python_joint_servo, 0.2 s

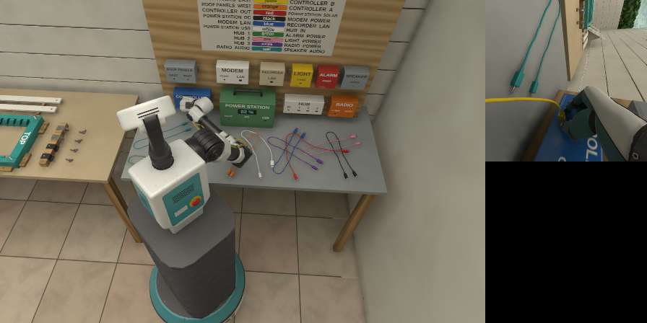R joints 5 36 101 32 -45 -55, 541 -442 908, 54 -52 -66, 69 72 0, 0, tips 16 37 124, 17 57 126, 7 45 63, -10 43 56, -22 42 51. Torso joints 373. Base. Camera -625 233 2168, 44 -41 -80, -67 -75 1
arm.servo_j([0.095, 0.634, 1.756, 0.550, -0.785, -0.967])
arm.gripper.move(0.000)
arm.move_thumb(0.016, 0.037, 0.124)
arm.move_index(0.017, 0.057, 0.126)
arm.move_middle(0.007, 0.045, 0.063)
arm.move_ring(-0.010, 0.043, 0.056)
arm.move_little(-0.022, 0.042, 0.051)
torso.move(0.373)
base.move(0.000, 0.000, 0.000)

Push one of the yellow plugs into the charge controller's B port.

arm.servo_j([0.106, 0.640, 1.736, 0.569, -0.778, -0.982])
arm.move_thumb(0.018, 0.068, 0.109)
arm.move_index(0.023, 0.024, 0.108)
arm.move_ring(-0.011, 0.043, 0.056)
